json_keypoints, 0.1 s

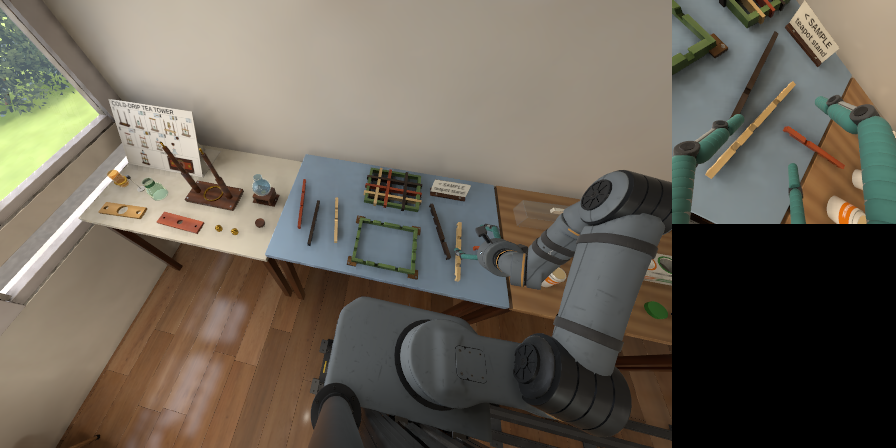R 481 -216 93, 62 -3 -78, 78 -4 62, 118. Base. Camera 4 184 872, 50 11 -86, 22 -98 0
{"arm": {"points": [406.1, -212.7, 187.2, 427.1, -213.6, 50.4, 534.7, -219.4, 136.4]}, "base": [0.0, 0.0, 0.000]}

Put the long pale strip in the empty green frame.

{"arm": {"points": [407.1, -212.5, 178.2, 443.6, -214.2, 53.8, 520.1, -218.3, 114.9]}}
